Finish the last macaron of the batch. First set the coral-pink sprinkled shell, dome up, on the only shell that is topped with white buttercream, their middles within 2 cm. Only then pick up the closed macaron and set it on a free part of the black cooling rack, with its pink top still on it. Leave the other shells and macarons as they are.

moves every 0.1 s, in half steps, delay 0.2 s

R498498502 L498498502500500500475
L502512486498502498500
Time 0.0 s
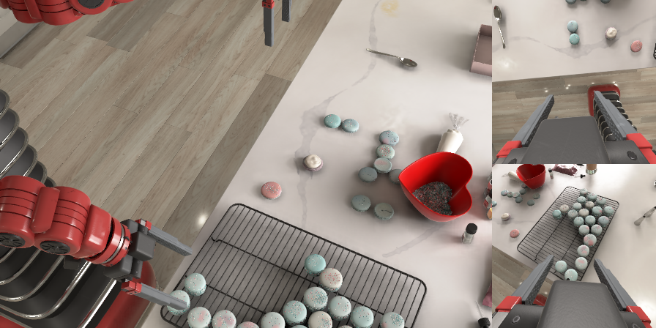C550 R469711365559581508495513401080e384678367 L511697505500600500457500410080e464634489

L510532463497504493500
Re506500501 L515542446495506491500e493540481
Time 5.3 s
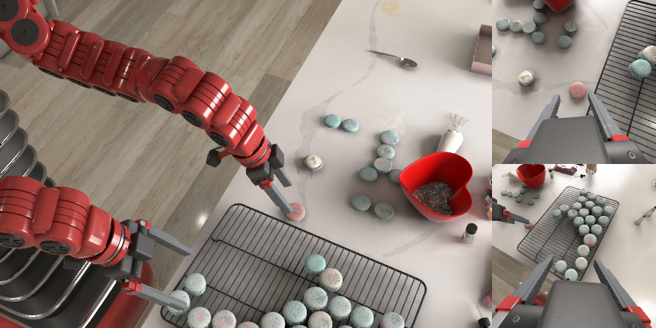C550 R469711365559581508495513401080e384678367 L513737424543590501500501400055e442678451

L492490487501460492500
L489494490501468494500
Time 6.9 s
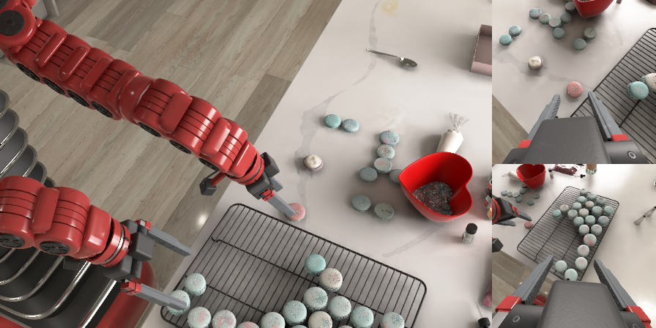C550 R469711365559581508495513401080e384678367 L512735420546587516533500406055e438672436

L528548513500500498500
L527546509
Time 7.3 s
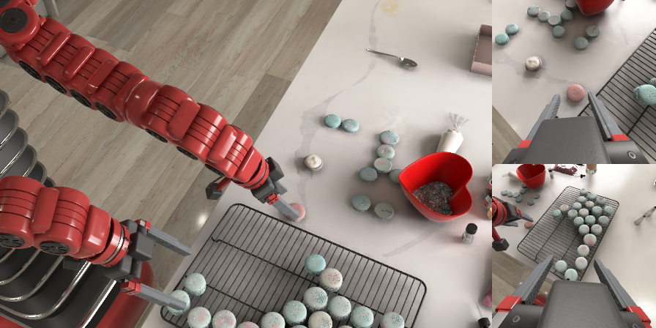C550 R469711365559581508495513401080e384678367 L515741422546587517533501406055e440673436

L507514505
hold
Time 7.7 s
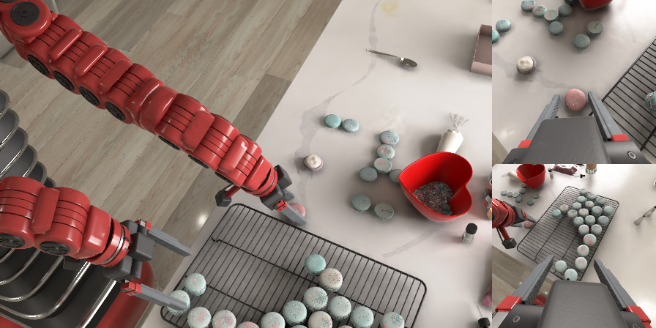C550 R469711365559581508495513401080e384678367 L518747423547587517533500406055e444674436

L497496504500500500497
hold
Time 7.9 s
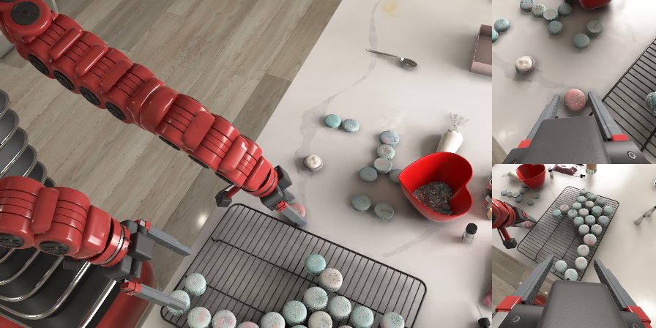C550 R468711365559581508495513401080e384678367 L518747423547587516533500406055e444674436

hold
L497498504500500500497
hold
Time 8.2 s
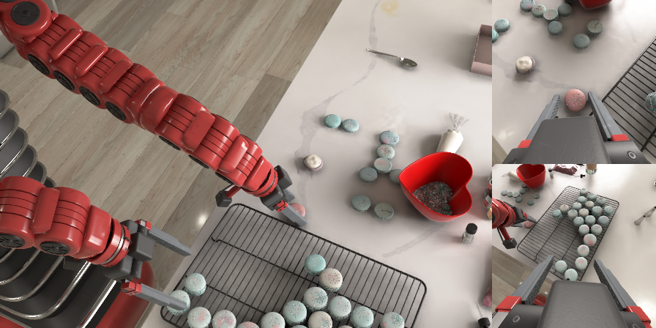C550 R469711365559581508495513401080e384678367 L518747423547587517533500406052e444674436

L499498504500500500497
hold
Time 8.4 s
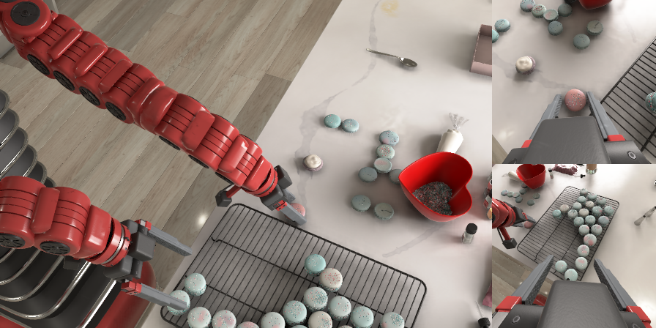C550 R469711365559581508495513401080e384678367 L518747423547587517533500406049e444674436

L497496504500500500497
hold
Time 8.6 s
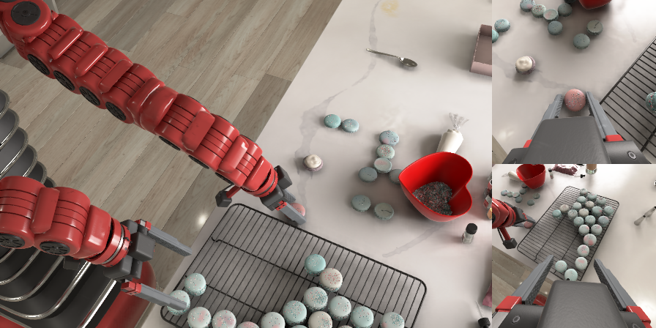C550 R469711365559581508495513401080e384678367 L518747423547587517533500406046e444674436

L498496502500500500497
hold
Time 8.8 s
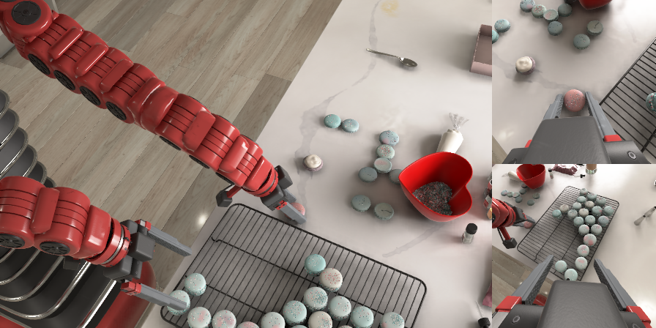C550 R469711365559581508495513401080e384678367 L518747423547587517533500406044e444674436

L497498504500500500497
L497498504498500500497
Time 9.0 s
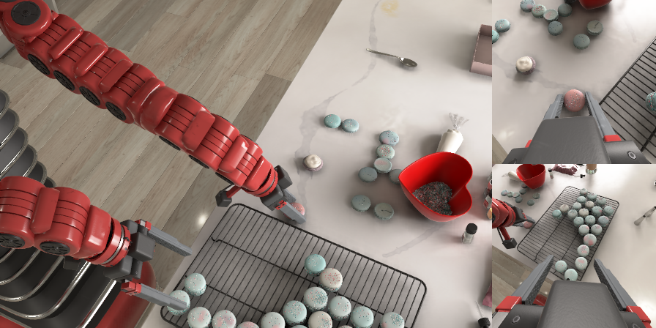C550 R469711365559581508495513401080e384678367 L518747423547587517533501406043e444674436

L497498504498500500497
L497494504500500500497
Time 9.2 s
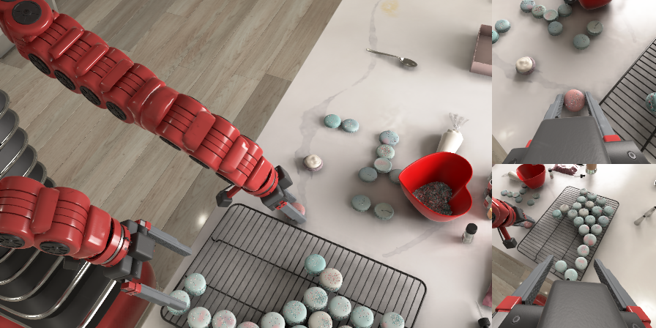C550 R469711365559581508495513401080e384678367 L518747423547587517533501406042e444674436

L499478506500504500497
L502458511500510500500e493474505
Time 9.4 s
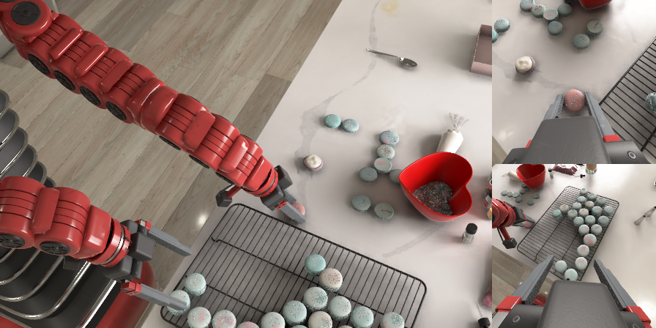C550 R469711365559581508495513401080e384678367 L518747423547587516533500406042e444674436

L508450524500522500497e489464518
L512452536500534500500e491452527
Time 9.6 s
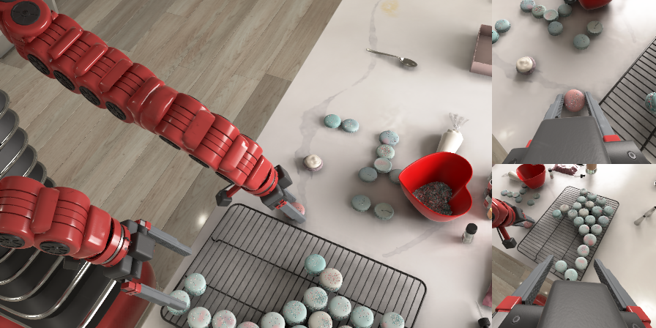C550 R469711365559581508495513401080e384678367 L518746423547587516532500405042e444673436

R498496502 L518462550500542500500
L519474556500542500500
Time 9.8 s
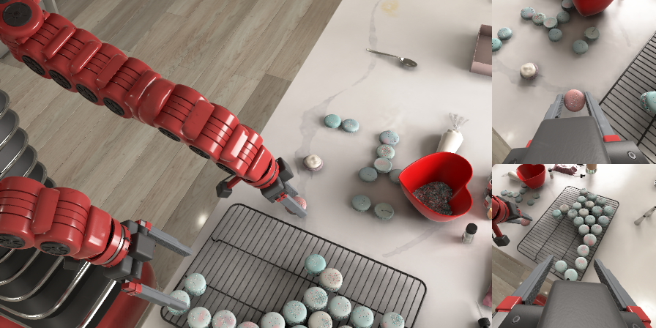C550 R469711365559581508495513401080e384678367 L519742424547587514527500404042e442670437

L518486552500536500500
L515492545500528502500
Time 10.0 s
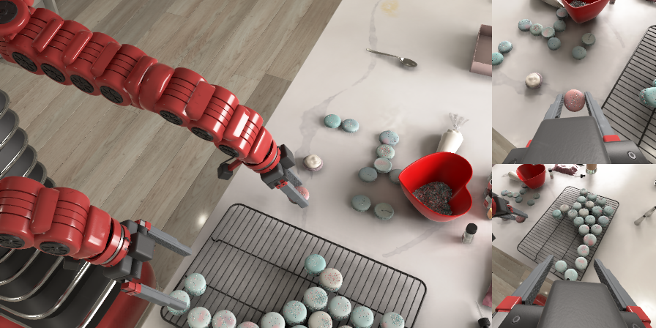C550 R469711365559581508495513401080e384678367 L521738428549587507515500401042e442665440

R500498502 L513498547502522502500e540452539
L513496541502524500500e553426549
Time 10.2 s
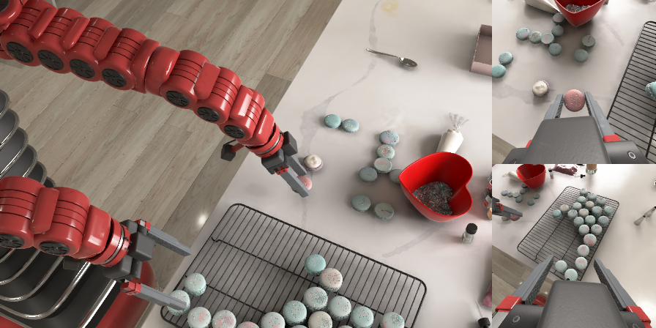C550 R468711365559581508495513401080e384678367 L523736433549587501503500400042e443661445

L512496538500532502500e571420571
L515494541498540502500
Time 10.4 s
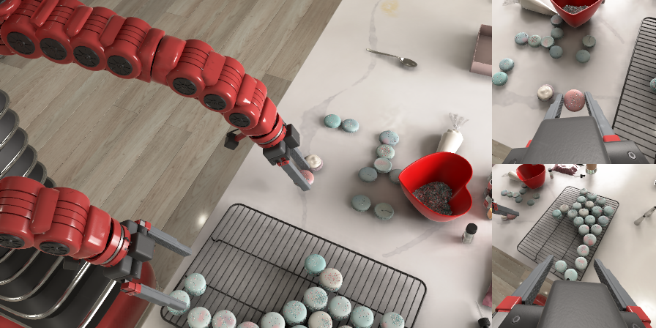C550 R468711365559581508495513401080e384678367 L524736437549587498495500400042e445657448

L519494554498544502500e566460600
L520500560498544502500e557482595
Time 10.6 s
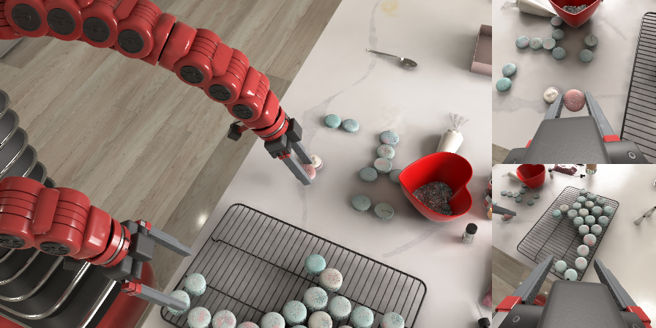C550 R469711365559581508495513401080e384678367 L525737440548587495487501401042e450650453

L521506556498542502500e555494584
R498496502 L514512549498536502500e554498576
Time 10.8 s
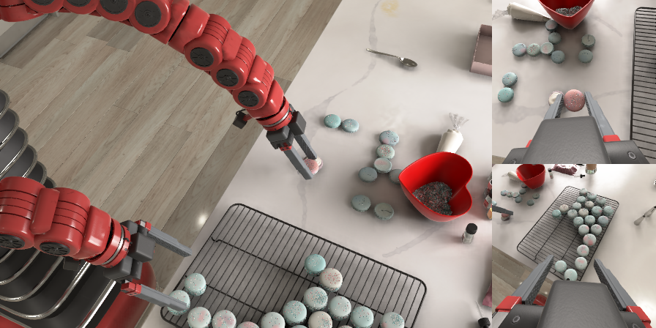C550 R469711365559581508495513401080e384678367 L527737445546588487470501404042e458645466

L507510532500524502500
L501502516
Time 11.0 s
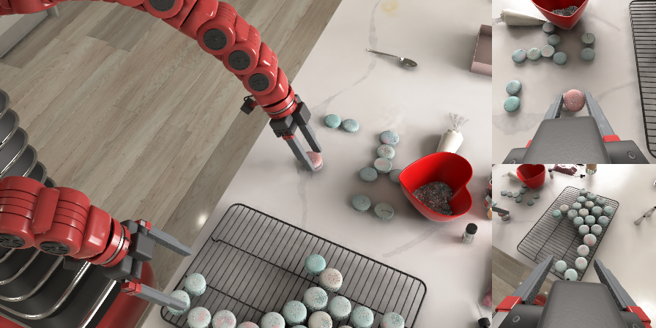C550 R469711365559581508495513401080e384678367 L529737449545588482461501408042e460645469

R498498502
hold
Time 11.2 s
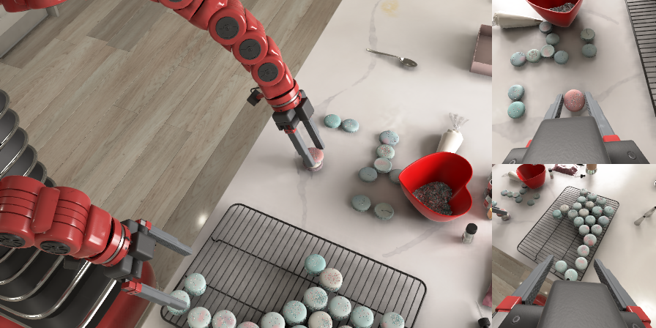C550 R469711365559581508495513401080e384678367 L530739453543588478453500412042e464645475

R498498502 L496498501498500500500
L498498502
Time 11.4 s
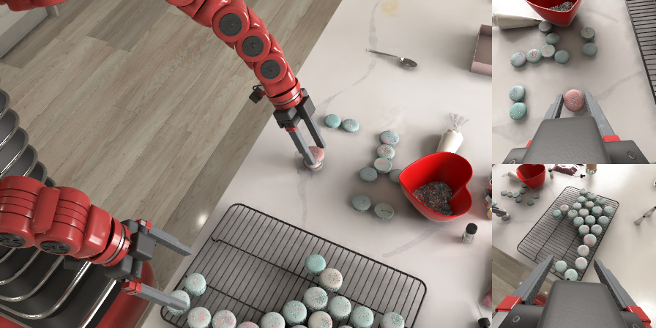C550 R469711365559581508495513401080e384678367 L530739453542588477452500412042e464645476

hold
hold
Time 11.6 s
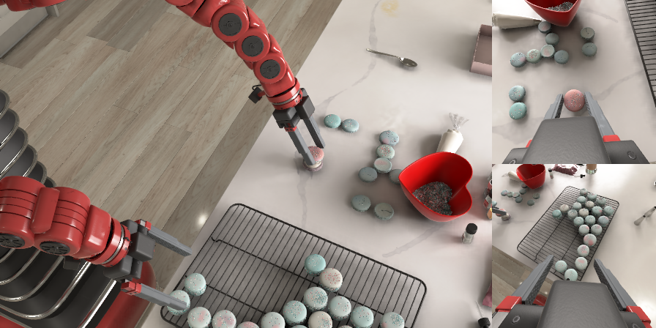C550 R469711365559581508495513401080e384678367 L530739453542588477452500412042e464645476

hold
hold
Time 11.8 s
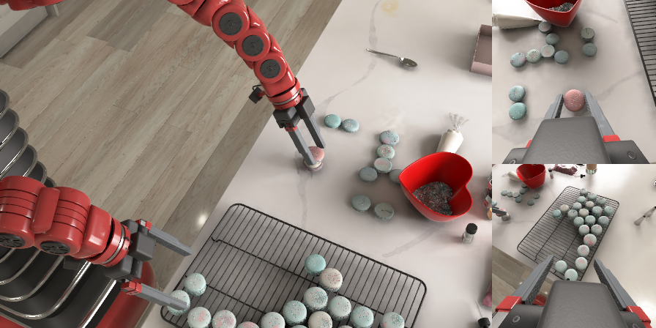C550 R469711365559581508495513401080e384678367 L530739453542588477452500412042e465645476

L496496499
hold
L496496499
hold
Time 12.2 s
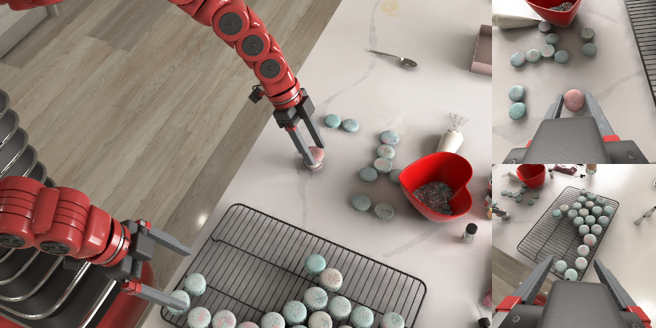C550 R469711365559581508495513401080e384678367 L530739453542588477452500412042e464644476

hold
L498506502
L496514501502500500500e504516488
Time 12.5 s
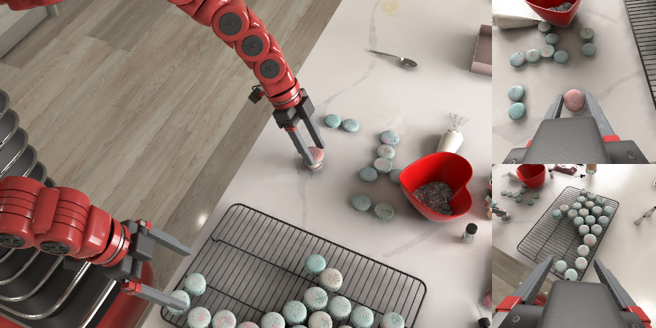C550 R469711365559581508495513401080e384678367 L530739453542588477452500412042e464644476

L495518503e500522486
L496514501e498522486
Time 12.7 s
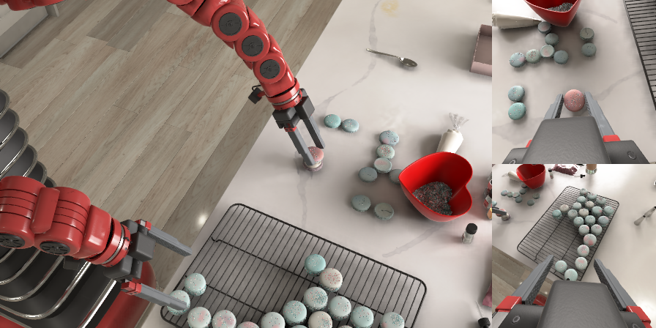C550 R469711365559581508495513401080e384678367 L530739453542588477452500412042e464645476

L498506502e499514492
Le501508494
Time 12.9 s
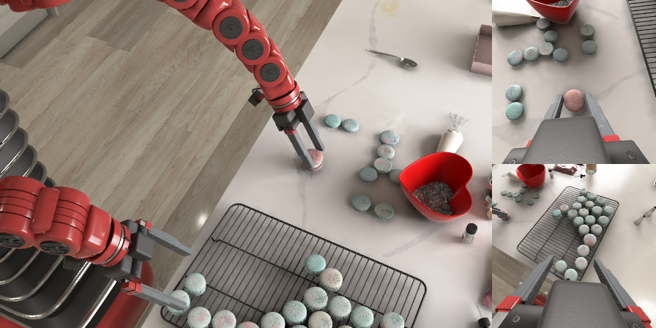C550 R469711365559581508495513401080e384678367 L529742453541588477452500412042e464647475

hold
hold
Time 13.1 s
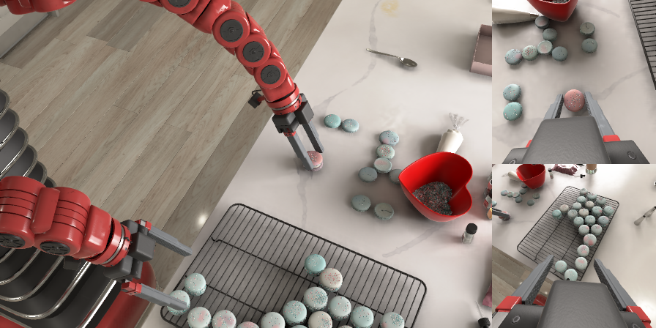C550 R469711365559581508495513401080e384678367 L529742453542588477452500412042e464648474

L500498502500500500513
hold
